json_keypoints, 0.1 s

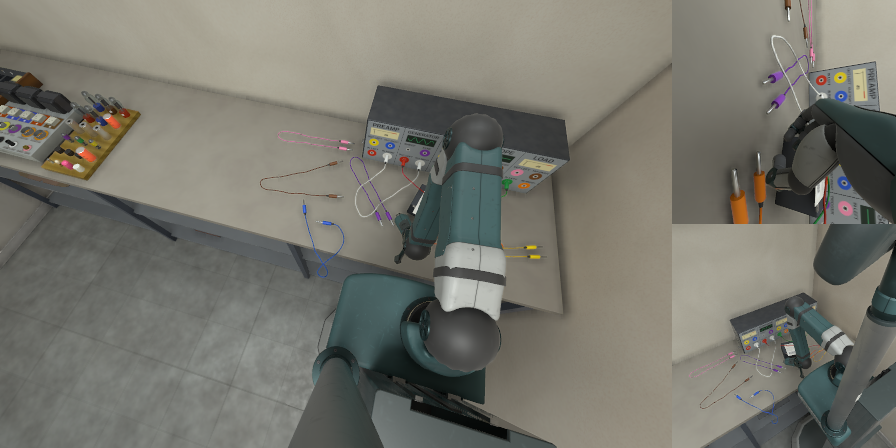R 450 21 882, 37 -41 -83, 75 66 0, 13, tips 17 27 107, 17 67 108, 7 43 75. Base. Camera -2 189 1778, 40 11 -91, 26 -96 0
{"arm": {"points": [406.1, 70.5, 982.0, 437.5, 9.7, 882.0, 462.4, 31.8, 882.0], "thumb": [16.8, 27.0, 106.6], "index": [17.3, 67.3, 107.7], "middle": [6.6, 43.5, 74.6]}, "base": [0.0, 0.0, 0.000]}

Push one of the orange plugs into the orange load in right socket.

{"arm": {"points": [395.0, 67.7, 972.9, 425.6, 6.6, 872.9, 451.1, 28.7, 872.9], "thumb": [16.8, 26.9, 106.6], "index": [17.2, 66.9, 106.9], "middle": [6.6, 44.2, 74.2]}, "base": [0.1, 0.0, 0.000]}
